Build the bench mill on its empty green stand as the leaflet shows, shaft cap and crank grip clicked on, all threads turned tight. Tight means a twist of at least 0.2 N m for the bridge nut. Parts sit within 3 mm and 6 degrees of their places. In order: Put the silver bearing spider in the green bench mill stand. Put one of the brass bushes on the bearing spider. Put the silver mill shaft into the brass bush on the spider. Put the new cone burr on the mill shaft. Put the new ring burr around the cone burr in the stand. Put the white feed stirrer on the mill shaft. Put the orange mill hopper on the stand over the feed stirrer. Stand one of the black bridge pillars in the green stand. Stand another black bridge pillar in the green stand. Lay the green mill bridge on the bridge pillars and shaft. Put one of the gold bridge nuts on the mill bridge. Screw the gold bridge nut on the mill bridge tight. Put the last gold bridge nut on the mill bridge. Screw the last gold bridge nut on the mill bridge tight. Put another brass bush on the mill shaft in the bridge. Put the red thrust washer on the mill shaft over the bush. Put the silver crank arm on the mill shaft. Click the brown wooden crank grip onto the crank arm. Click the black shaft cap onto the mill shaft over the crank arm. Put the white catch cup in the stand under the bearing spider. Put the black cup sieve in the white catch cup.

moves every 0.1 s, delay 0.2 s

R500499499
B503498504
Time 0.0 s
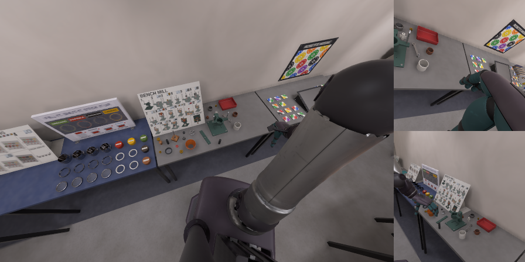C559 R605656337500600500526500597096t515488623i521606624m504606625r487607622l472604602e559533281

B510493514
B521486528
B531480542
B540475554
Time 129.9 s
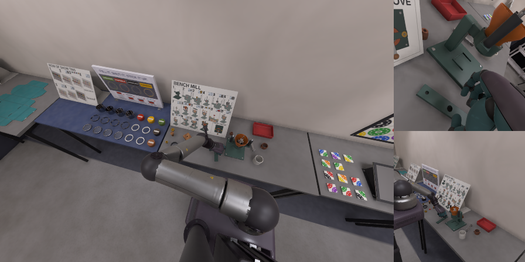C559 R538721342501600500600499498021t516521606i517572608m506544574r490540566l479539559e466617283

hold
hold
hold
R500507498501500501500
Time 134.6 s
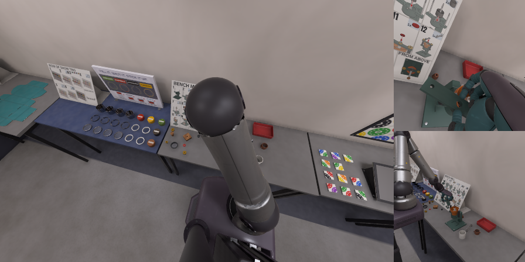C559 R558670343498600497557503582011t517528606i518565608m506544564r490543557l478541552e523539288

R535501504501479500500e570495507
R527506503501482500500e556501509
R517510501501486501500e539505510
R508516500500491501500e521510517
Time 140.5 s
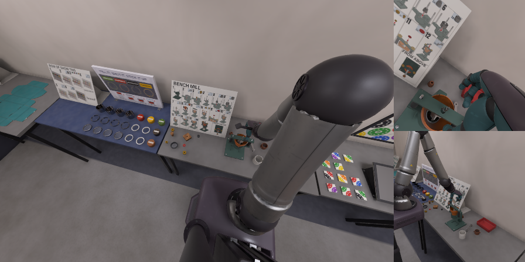C559 R574666345497600499526501597067t517501624i519599626m504566618r490540566l479539559e553534286

Ri502503499m500511499
Rt499499500m500507500
hold
R498499499500498500500t500511501i500486501m500488500
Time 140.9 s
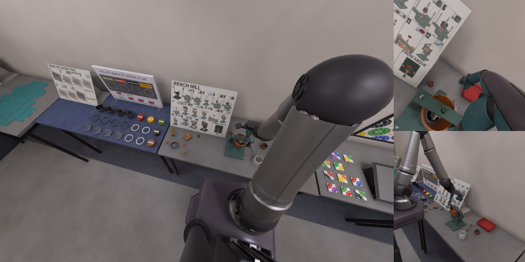C559 R574666345497600499526501597096t515488623i524605624m506605625r490540566l479539559e553534286

R494497499500495499500t500512501m500488500
R483498499500492499500t500514501i500488500m500489500
R469502498500490499500i500489500m500488500
R454509498501490499500t500506501i500488500m500488500
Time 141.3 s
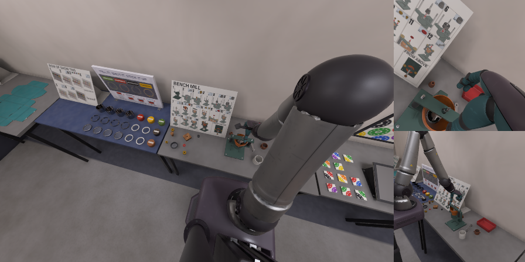C559 R573665345498600499523501597082t515497624i524592626m506595625r490540566l479539559e553534285

R443516498501491499500t500501498i500489500m500488500
R437522497501493499500t500501498i500489500m500488500
R435526497500495499500t500507499i500495500m500495500
R435528496500497499500t500511500i500496500m500495500
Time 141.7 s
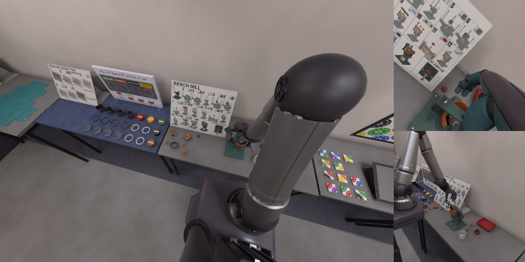C559 R558669345499600500512501599060t515505625i524579626m506581626r490540566l479539559e546535288

R436530496500497500500t500512500m500496500
R437531496t500502500i500497500m500498500
R438532496501498500500t500511499i500493499m500492498r500500498l500500499e434531507
R438533495t500503500i500499500m500498500r499500500l500500501e432534501
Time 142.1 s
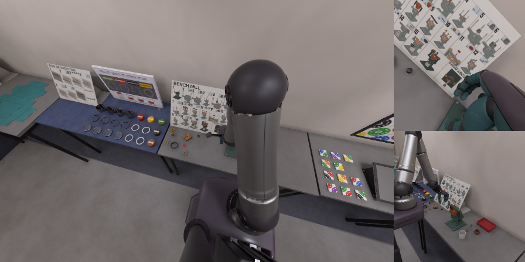C559 R536678345500600499508501600042t515516625i524573626m506574626r490540566l479539559e528541295

R439534495t501513498i500496499m500495499r500500498l500500499e433536495
R439535495500499500500t499500500i500504500m500503500r500500501l500500501
R440537495t499498500m500503500
R441538495
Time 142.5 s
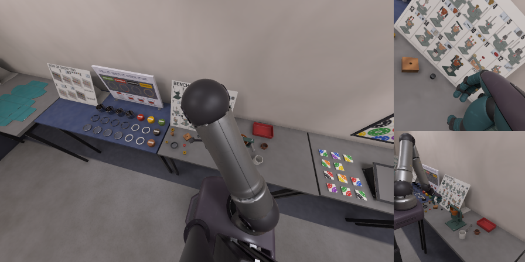C559 R516689344500600500507500600029t516525624i524569625m506569625r490540565l479539559e507551296

R441539494
R443540494
R445541494
R453538495
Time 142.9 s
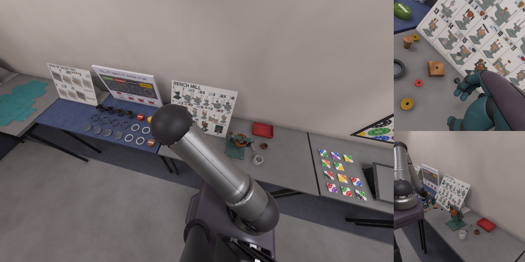C559 R494704342500600499506501600037t515521624i524573625m506573625r490540566l479539560e484568290

R464533495
R477524497
R489514498
hold
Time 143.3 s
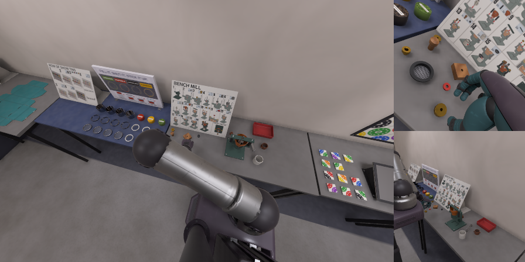C559 R482714341500600499506501600037t515521624i524573625m506573625r490540566l479539560e475579284

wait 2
R500499499
R500500499
R501507499501499500500
R502515498
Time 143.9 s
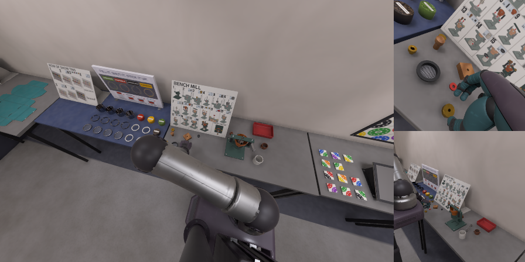C559 R480717341500600499506501600037t515521624i524573625m506573625r490540566l479539560e472583282

R502521498
R502522499
R501516499
hold
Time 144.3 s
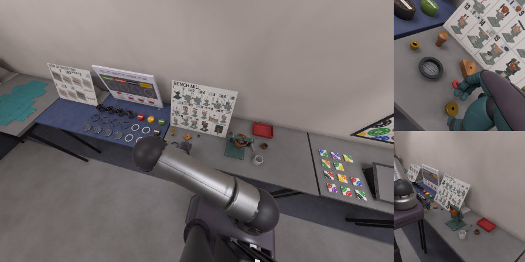C559 R480722340500600500505500600037t515521624i524573625m506573625r490540566l479539560e471587283

hold
Rt500505500i500496500m500496500
hold
Ri500496500m500496500
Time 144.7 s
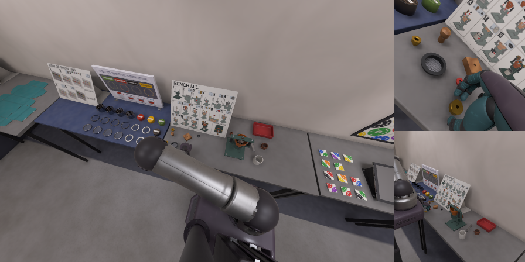C559 R480725340500600500505500600037t515521624i524573625m506572625r490540566l479539560e471590285

Rt500504500i500496500m500496500
Ri500496500m500496500
Rt500503500i500496500m500496500
Rt500501500i500496500m500496500
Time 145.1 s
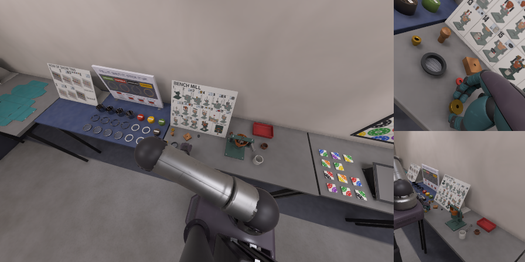C559 R480725340500600500505500600026t515526624i524567625m506567625r490540566l479539560e471590285

Rt500499500i500496500m500501500
Rt500502500i500500499m500499500
Rt501508498i500499499m500498499r500500498l500500498
Rt501510498m500496499r500500497l501500497
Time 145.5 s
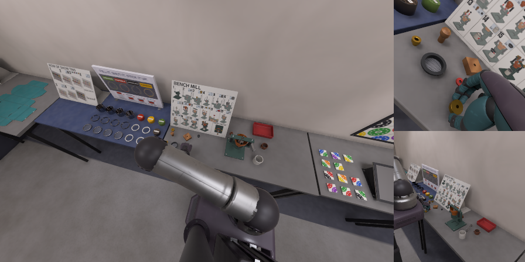C559 R480725340500600500505500600023t515526624i524563625m506565625r490540566l479539560e471590285

Rt501507499m500497499r500500497
Ri499497500m500496499r500500497l501501497
Rr500500497
Rt500507498i499496499m500495498r500500497l500500498
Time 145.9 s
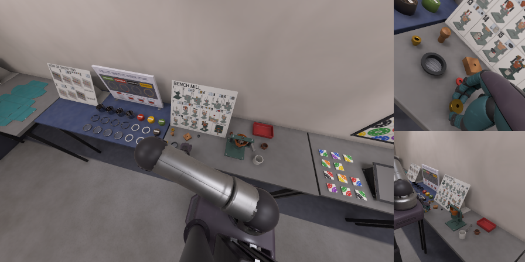C559 R480725340500600500505500600021t515528624i524565625m506565625r490540563l479539557e471590285

Rt500508498r500500497l500500498
hold
R502494499m500496499r500501498l500501498
R502485499
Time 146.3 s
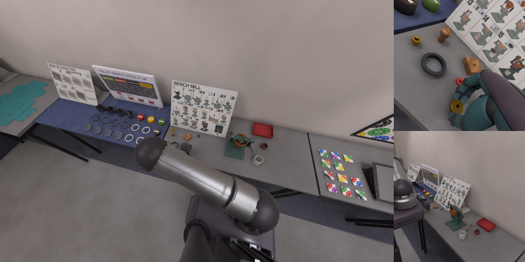C559 R480725340500600500505500600021t515528624i523564625m506564625r490540559l479540554e471590285

R507471500500499500500
R514458500500498500500r500501499l500501499
R526449500500497500500
R536446499500497500500
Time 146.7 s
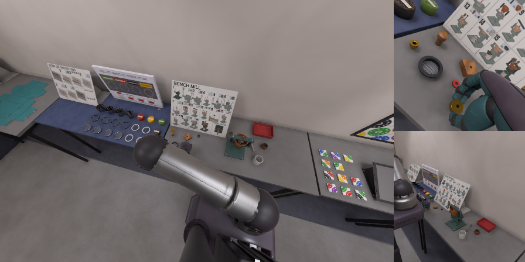C559 R481719340500600500505500600021t515528624i523564625m506565625r490541558l478541552e472587284

R545448499500497500500m500495498r499501499
R551451499500497500500
R555454500500496500500l500500499e552452516
R557457500500496500500r500501499
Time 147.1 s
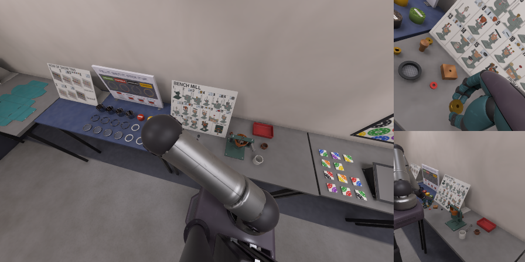C559 R492702341500600500501500600021t515528624i523564625m506564625r490542557l478542552e482569288

R558459499500496500500
R560461499500496500500
R561463499500496500500
R563465499500496500500
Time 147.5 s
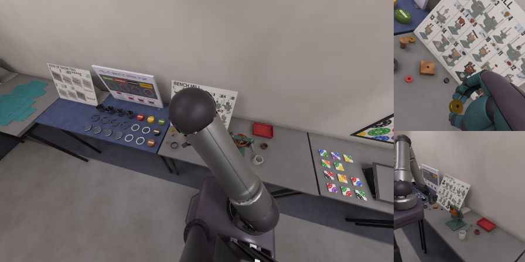C559 R510688341500600501497499600021t515528624i523564625m506564625r490543556l478542551e500554293

R564466499500496500500
R565468499500496500500
R565470499500496500500
R566472499500496501500
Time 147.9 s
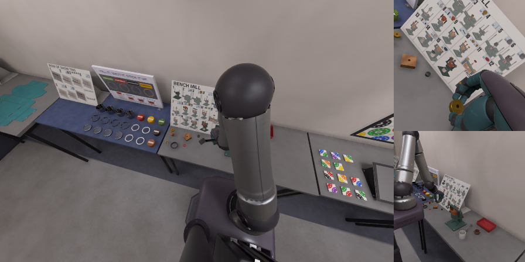C559 R533676341500600501492499600021t515528624i523564625m506564625r490543556l478542551e529540293

R567474499500496500500
R569476500500495500500e552489475
R570480499500495500500
R571485499500495500500
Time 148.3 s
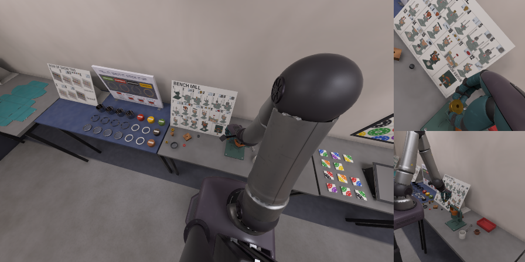C559 R552668341499600501488499599021t515528624i523564625m506564625r490543556l478542551e545535287

R569493498500494500500t501509497
R566504497499494500500t501511497i500496499m500494498
R553514497499494500500t501512497i500495499
R536522497499495500500
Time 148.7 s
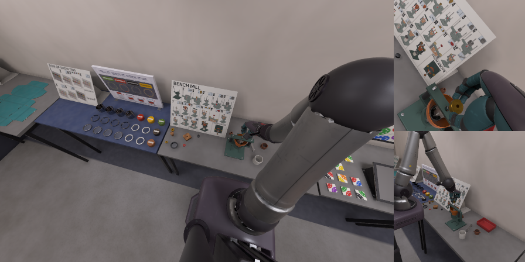C559 R577664342499600501481499598020t515529624i524564625m506564625r490543556l478542551e561534284

R520521498
R509513498500498499500t501511497m499493497
R503505499t501507498i499497499m499495498
hold
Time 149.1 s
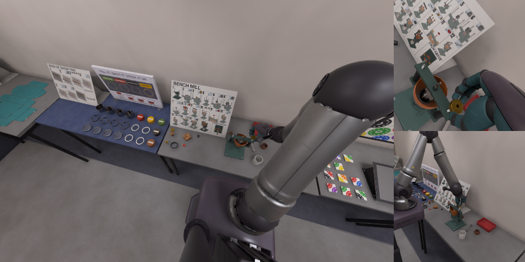C559 R586670341499600500477500597020t515529624i524563625m507565625r490543556l478542551e567539290

hold
hold
hold
hold
R499499499
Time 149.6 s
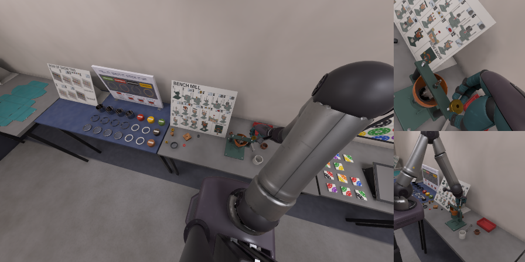C559 R586671341500600500476500597021t515528624i524564625m506564625r490543556l478542551e568540291

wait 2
R499501499501500501500
R499502499502500502500
R499504498
R499504498
R499505499
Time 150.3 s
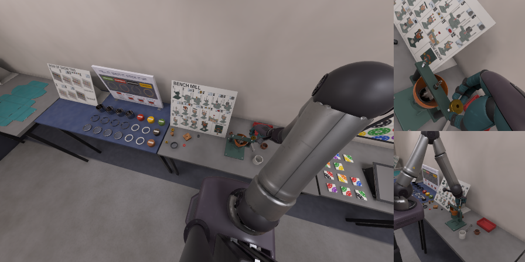C559 R586671342499600501476499597021t515528624i524564625m506564625r490543556l478542551e568540292

R500506499
R500507499
R500508499
hold
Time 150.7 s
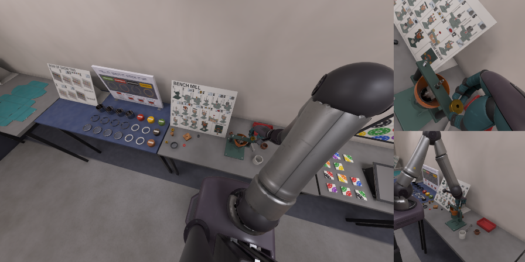C559 R586673341498600502476498597021t515528624i524563625m506564625r490543556l478542551e570542294

R500503499
hold
hold
Rt500506499i500498500m500497499
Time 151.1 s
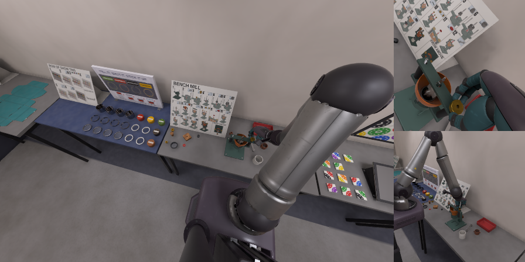C559 R586675341498600502476498597021t515528624i524563625m506564625r490543556l478542551e571543295

Rt500502500i500499500m500499500
Rt500499500i500501500m500501500
Rt500497500i500503500m500503500
Rt500495500i500506500m500505500
Rt500483500i500517500m500517500r500498504l501498504
Rt500479500i500522500m500521500r500499503l500499503
Rt500484500i500518500m500517500r500498507l501498505
Rl500500503
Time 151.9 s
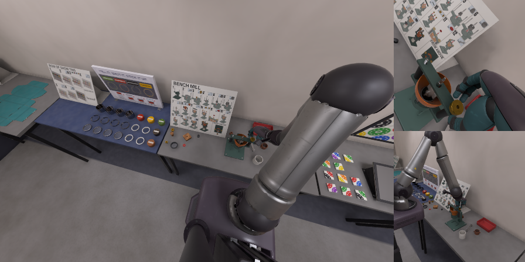C559 R586675341498600502476498597037t515520624i524571625m506572625r490542557l478541552e571543295

Rr500500504l500500503
Rr500500502l500500502
Rr500500502
R500500501m501501500l501500501
